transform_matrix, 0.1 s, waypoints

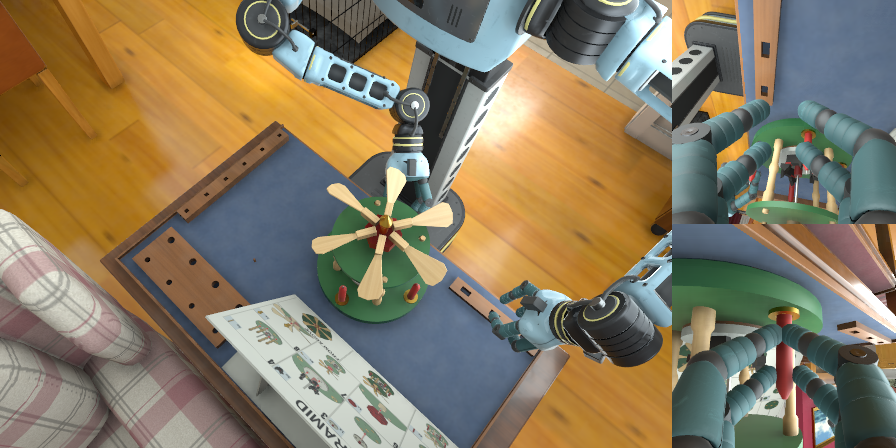R 317 173 75, 56 55 -62, -71 71 0, 0, tips 19 -8 130, 19 5 131, -19 13 131, -19 -13 131. L 378 428 152, -9 -35 -93, 99 10 -14, 19, tips 18 18 131, 19 -18 131, -19 -18 131, -19 17 131. Base. Camera 727 330 884, -34 -28 -90, -68 73 3
right matrix: -0.439 -0.706 0.556 0.317 -0.442 0.708 0.551 0.173 -0.782 -0.003 -0.623 0.075; gripper: 0.000; thumb: 0.019 -0.008 0.130; index: 0.019 0.005 0.131; middle: -0.019 0.013 0.131; ring: -0.019 -0.013 0.131
left matrix: -0.143 0.985 -0.095 0.378 0.930 0.101 -0.354 0.428 -0.339 -0.138 -0.931 0.152; gripper: 0.019; thumb: 0.018 0.018 0.131; index: 0.019 -0.018 0.131; middle: -0.019 -0.018 0.131; ring: -0.019 0.017 0.131
base: 0.000 0.000 0.000

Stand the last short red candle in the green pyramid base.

right matrix: -0.440 -0.708 0.553 0.318 -0.444 0.707 0.551 0.173 -0.781 -0.003 -0.625 0.074; gripper: 0.051; thumb: 0.019 -0.036 0.131; index: 0.019 0.035 0.131; middle: -0.019 0.036 0.131; ring: -0.019 -0.036 0.131
left matrix: -0.134 0.986 -0.096 0.378 0.930 0.091 -0.356 0.428 -0.343 -0.137 -0.929 0.152; gripper: 0.021; middle: -0.019 -0.017 0.132; ring: -0.019 0.018 0.132
